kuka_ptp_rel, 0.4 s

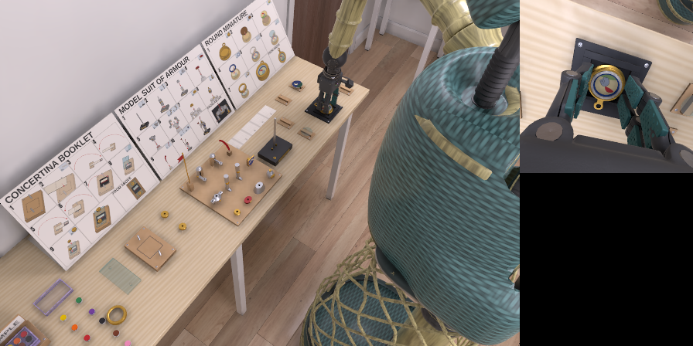R joints 113 21 -2 106 -49 -8 21, 628 -390 41, 0 1 -100, -12 99 1, 47. Torso joints 845. Camera -71 739 1324, 41 -44 -80, -73 -68 0

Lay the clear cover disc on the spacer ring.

PTP_REL {A1 1.82, A2 -4.56, A3 -0.40, A4 3.32, A5 1.96, A6 1.79, A7 2.42}
GRIP(58.7)
